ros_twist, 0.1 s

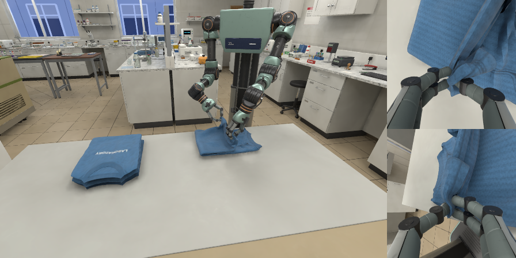R 432 -35 900, 4 75 -66, 55 -56 -62, 0, tips 0 -9 143, 12 8 145, -12 7 144. L 617 83 903, 15 -31 -94, -76 57 -31, 0, tips 0 8 143, 12 -8 145, -12 -10 145. Base. Camera 1469 253 1412, -80 -37 -48, -41 91 -1

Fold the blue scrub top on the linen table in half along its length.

right_twist: {linear: {x: -0.012, y: 0.020, z: 0.006}, angular: {x: -0.02, y: -0.01, z: 0.00}}
right_gripper: {position: 0.000}
right_thumb: {thumb_x: 0.000, thumb_y: 0.000, thumb_z: 0.000}
right_index: {index_x: 0.000, index_y: 0.000, index_z: 0.000}
right_middle: {middle_x: 0.000, middle_y: 0.000, middle_z: 0.000}
left_twist: {linear: {x: -0.013, y: 0.020, z: 0.006}, angular: {x: -0.02, y: -0.01, z: 0.00}}
left_gripper: {position: 0.000}
left_thumb: {thumb_x: 0.000, thumb_y: 0.000, thumb_z: 0.000}
left_index: {index_x: 0.000, index_y: 0.000, index_z: 0.000}
left_middle: {middle_x: 0.000, middle_y: 0.000, middle_z: 0.000}
cmd_vel: {linear: {x: -0.081, y: 0.126}, angular: {z: 0.00}}
